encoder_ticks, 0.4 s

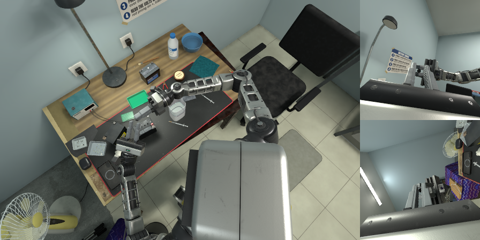R joints 56 48 -70 104 -22 25 -1, 467 -13 322, 22 98 0, 0 0 -100, 9. L joints 17 28 -37 101 -10 35 -128, 451 20 325, 36 -77 53, -91 -42 0, 20. Torso joints 445. Base. Camera 159 77 1019, 22 -26 -94, -77 -64 0
2682,2597,1255,3233,1798,2336,2034,9,2241,2362,1626,3197,1938,2447,586,20,445,0,0,2048

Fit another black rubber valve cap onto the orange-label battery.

2681,2597,1256,3233,1798,2336,2034,7,2247,2351,1621,3190,1933,2442,584,20,445,0,0,2048
